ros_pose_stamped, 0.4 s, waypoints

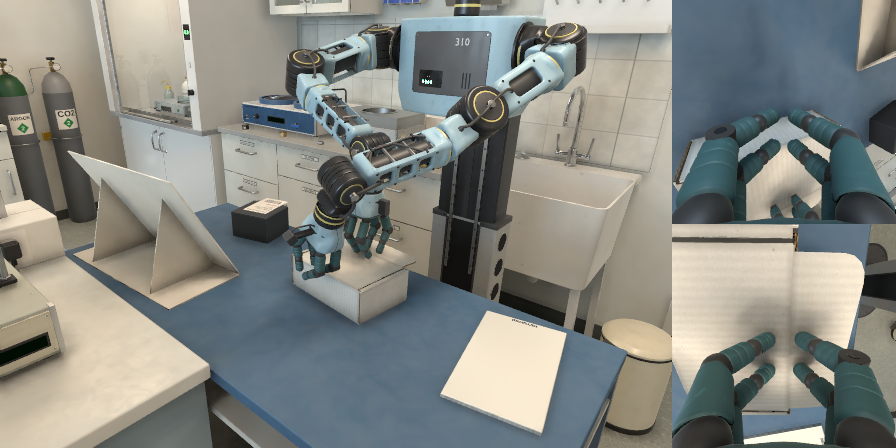R 415 7 970, 0 0 -100, -100 9 0, 18, tips 19 -16 131, 19 18 131, -19 18 131, -19 -17 131. L 580 -8 979, -6 -42 -90, -15 -89 43, 7, tips 18 11 131, 19 -12 131, -19 -11 131, -19 12 131. Base. Camera 1162 582 1407, -69 -62 -38, -67 74 1
right_pose: {position: {x: 0.4151, y: 0.0066, z: 0.9698}, orientation: {x: 0.674, y: -0.739, z: -0.002, w: 0.000}}
right_gripper: {position: 0.0177}
right_thumb: {thumb_x: 0.0186, thumb_y: -0.0157, thumb_z: 0.1306}
right_index: {index_x: 0.0186, index_y: 0.0182, index_z: 0.1315}
right_middle: {middle_x: -0.0186, middle_y: 0.0176, middle_z: 0.1315}
right_ring: {ring_x: -0.0186, ring_y: -0.0173, ring_z: 0.1307}
left_pose: {position: {x: 0.5797, y: -0.0076, z: 0.9786}, orientation: {x: 0.973, y: -0.079, z: -0.015, w: 0.218}}
left_gripper: {position: 0.0065}
left_thumb: {thumb_x: 0.0183, thumb_y: 0.0112, thumb_z: 0.1310}
left_index: {index_x: 0.0186, index_y: -0.0116, index_z: 0.1307}
left_middle: {middle_x: -0.0186, middle_y: -0.0112, middle_z: 0.1308}
left_ring: {ring_x: -0.0186, ring_y: 0.0115, ring_z: 0.1307}
base: {forward: 0.0000, left: 0.0000, turn_left: 0.000}

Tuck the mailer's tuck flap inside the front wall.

right_pose: {position: {x: 0.4177, y: 0.0058, z: 0.9644}, orientation: {x: 0.674, y: -0.739, z: -0.011, w: 0.006}}
right_gripper: {position: 0.0220}
right_thumb: {thumb_x: 0.0186, thumb_y: -0.0191, thumb_z: 0.1312}
right_index: {index_x: 0.0186, index_y: 0.0185, index_z: 0.1324}
right_middle: {middle_x: -0.0186, middle_y: 0.0211, middle_z: 0.1326}
right_ring: {ring_x: -0.0186, ring_y: -0.0177, ring_z: 0.1309}
left_pose: {position: {x: 0.5802, y: -0.0075, z: 0.9781}, orientation: {x: 0.973, y: -0.078, z: -0.016, w: 0.218}}
left_gripper: {position: 0.0064}
left_thumb: {thumb_x: 0.0183, thumb_y: 0.0113, thumb_z: 0.1311}
left_index: {index_x: 0.0186, index_y: -0.0119, index_z: 0.1308}
left_middle: {middle_x: -0.0186, middle_y: -0.0116, middle_z: 0.1309}
left_ring: {ring_x: -0.0186, ring_y: 0.0117, ring_z: 0.1306}
base: {forward: 0.0002, left: 0.0001, turn_left: 0.000}
